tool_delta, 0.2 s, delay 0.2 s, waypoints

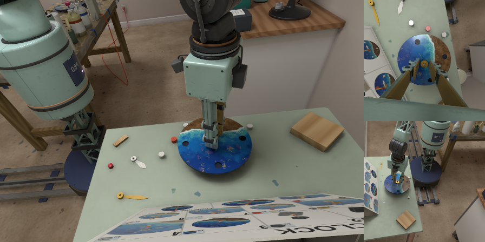R 42 418 364, 0 100 0, 40 0 92, 36. Camera 493, -7 70 71, 99 11 0

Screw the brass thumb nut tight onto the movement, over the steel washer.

R501500499500500500464
